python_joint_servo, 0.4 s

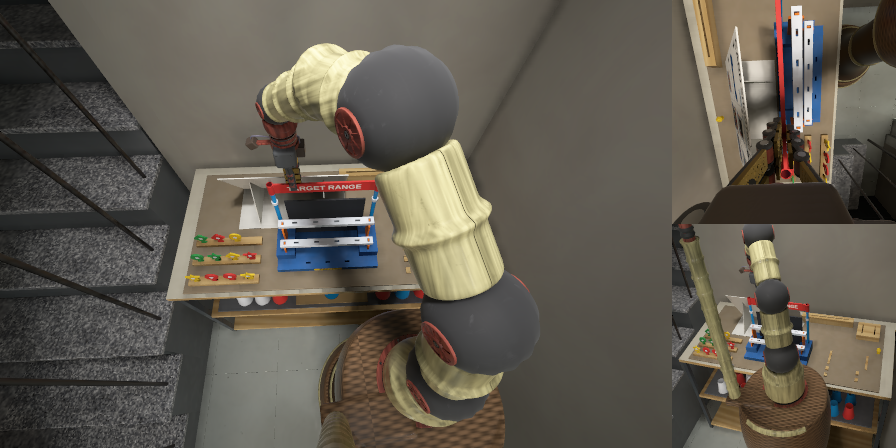R joints -23 15 28 86 0 51 119, 574 235 334, 0 -1 -100, -100 9 0, 5. Torso joints 322. Base. Camera 43 186 1035, 48 -7 -88, -14 -99 0
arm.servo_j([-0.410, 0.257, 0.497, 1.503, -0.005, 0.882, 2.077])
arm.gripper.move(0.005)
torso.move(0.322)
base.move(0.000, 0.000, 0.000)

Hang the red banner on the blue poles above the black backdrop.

arm.servo_j([-0.410, 0.265, 0.507, 1.507, -0.006, 0.859, 2.078])
arm.gripper.move(0.000)
